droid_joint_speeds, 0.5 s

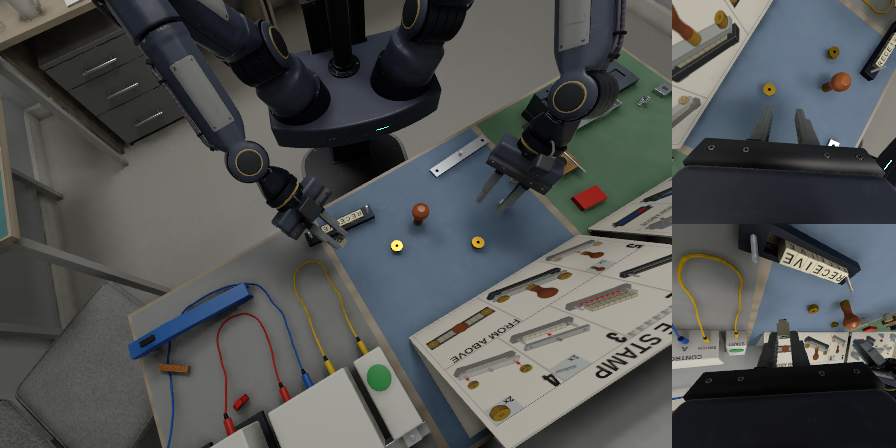R joints 4 23 4 117 55 17 82, 501 -112 102, 49 53 -70, -68 73 7, 17. L joints 3 23 -4 103 12 41 118, 496 199 98, 24 -40 -88, -72 -69 11, 32. Torso joints 440. Camera 734 -87 705, -40 -3 -92, 19 98 -12

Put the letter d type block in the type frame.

[-0.11, 0.02, -0.37, -0.58, -1.01, 1.19, -0.01, 0.91, 0.00, 0.00, 0.00, 0.00, 0.00, 0.00, 0.00, 0.71, 0.000]
